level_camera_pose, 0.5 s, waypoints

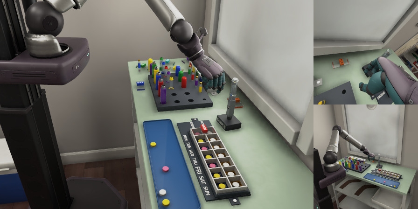R 204 470 901, 11 98 14, 78 0 -62, 19, tips 15 23 124, 15 71 125, 6 43 74, -10 40 65, -21 39 59. Base. Camera 571, 0 51 86, 100 1 0
R551617475511598514578500438019t500500500i500500500m500500500r500500500l500500500 B500500500

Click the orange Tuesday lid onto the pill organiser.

R573620487531595509527500404020t500500499i500501500l501500500
